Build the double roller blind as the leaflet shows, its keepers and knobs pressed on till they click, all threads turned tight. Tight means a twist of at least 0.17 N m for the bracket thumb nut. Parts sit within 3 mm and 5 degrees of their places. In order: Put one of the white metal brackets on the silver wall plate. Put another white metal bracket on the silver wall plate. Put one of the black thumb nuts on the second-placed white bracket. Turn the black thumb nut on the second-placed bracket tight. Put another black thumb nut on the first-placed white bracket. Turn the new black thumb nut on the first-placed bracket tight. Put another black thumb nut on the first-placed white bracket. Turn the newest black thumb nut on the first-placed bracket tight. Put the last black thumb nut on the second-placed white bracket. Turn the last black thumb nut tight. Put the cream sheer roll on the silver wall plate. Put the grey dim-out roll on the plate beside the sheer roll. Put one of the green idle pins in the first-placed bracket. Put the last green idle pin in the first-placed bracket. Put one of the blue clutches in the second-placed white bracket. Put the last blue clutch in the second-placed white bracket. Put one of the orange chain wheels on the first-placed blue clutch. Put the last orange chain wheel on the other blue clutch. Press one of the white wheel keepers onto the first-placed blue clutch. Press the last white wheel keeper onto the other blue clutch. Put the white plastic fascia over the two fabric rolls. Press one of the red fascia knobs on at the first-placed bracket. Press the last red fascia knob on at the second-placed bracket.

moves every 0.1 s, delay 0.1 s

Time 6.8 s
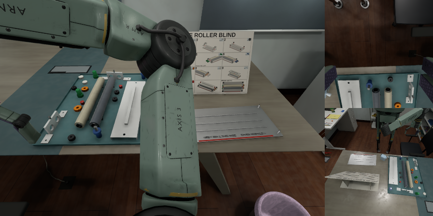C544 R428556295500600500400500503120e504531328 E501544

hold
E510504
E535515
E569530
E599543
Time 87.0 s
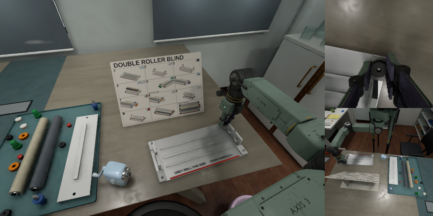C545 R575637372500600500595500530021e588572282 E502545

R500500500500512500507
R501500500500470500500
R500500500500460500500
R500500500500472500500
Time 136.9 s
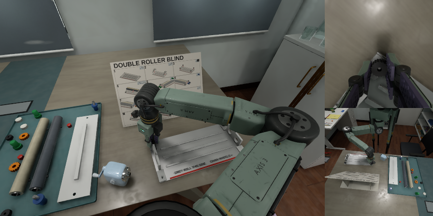C545 R491637345500600500574500567022e573570307 E502545

R501500500500561500500
R501500500500556500506e500501500
R500500500500500500500
hold
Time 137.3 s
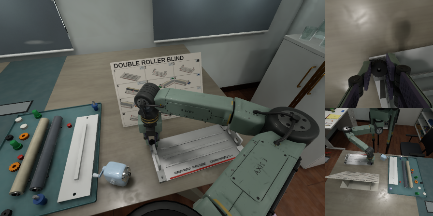C545 R491638345500600500598500517026e573571307 E502545

hold
hold
hold
R500500500500497500500
R500499500500480500500
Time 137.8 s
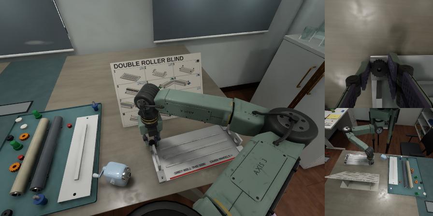C545 R491638345500600500596500530028e573571307 E502545

R501499499500462500500
R501500499500454500500
R500500500500456500479
R500500500500472500500
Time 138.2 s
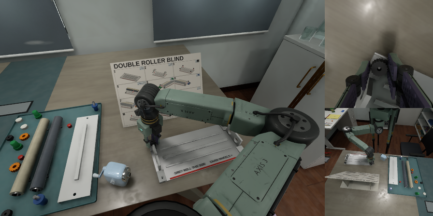C545 R492637345500600500562500578028e573571307 E502545

R500500500500488500500
hold
hold
hold
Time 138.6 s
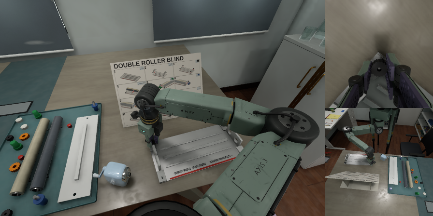C545 R491637345500600500554500584022e573570307 E502545

R500500500500503500500
R500500500500514500500
R501500500500526500500
R501500500500533500500e501502499
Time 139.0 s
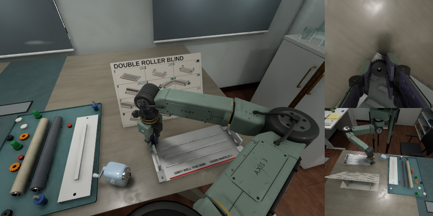C545 R491637345500600500568500573021e573570307 E502545

R501500499500535500500
R500500499500534500500
R500500499500534500500
R500500499499535500500
